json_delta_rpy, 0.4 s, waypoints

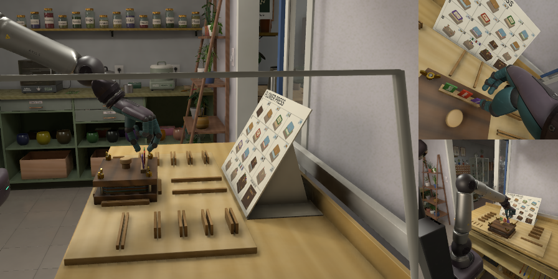R 561 -39 149, 6 -1 -100, 99 -10 7, 18, tips 15 31 125, 24 63 125, 6 64 125, -10 41 65, -21 40 59. Base. Camera 615 -1172 427, 10 97 -23, 99 -11 -1

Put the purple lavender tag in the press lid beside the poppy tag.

{"arm": {"position": {"x": -1.6, "y": -1.4, "z": 6.0}, "rotation": {"roll": 0.0, "pitch": 0.0, "yaw": 0.3}, "grip": 0.19, "thumb": {"thumb_x": 0.1, "thumb_y": -1.4, "thumb_z": -0.5}, "index": {"index_x": -0.8, "index_y": 0.4, "index_z": 0.0}, "middle": {"middle_x": 0.0, "middle_y": 1.0, "middle_z": 0.0}, "ring": {"ring_x": 0.0, "ring_y": -1.0, "ring_z": 0.8}, "little": {"little_x": 0.0, "little_y": -1.0, "little_z": 1.0}}}
